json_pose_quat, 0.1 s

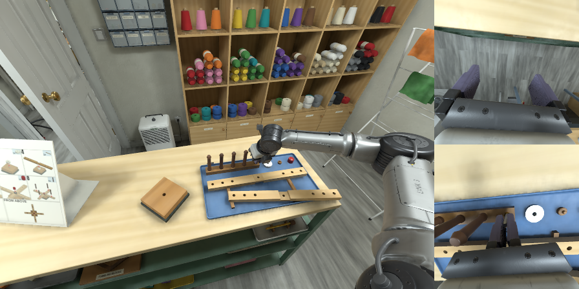R 436 -556 922, 28 -17 -95, -54 -84 0, 7. L 596 270 1106, 21 -19 -96, -64 -77 1, 94. Base. Camera 217 -61 1470, 50 -54 -67, -73 -68 0
{"right": {"position": [0.436, -0.556, 0.922], "rotation": [0.045, 0.947, -0.276, 0.159], "gripper": 0.007}, "left": {"position": [0.596, 0.270, 1.106], "rotation": [0.054, 0.930, -0.338, 0.133], "gripper": 0.094}, "base": [0.000, 0.000, 0.000]}

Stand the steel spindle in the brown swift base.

{"right": {"position": [0.436, -0.556, 0.936], "gripper": 0.000}}
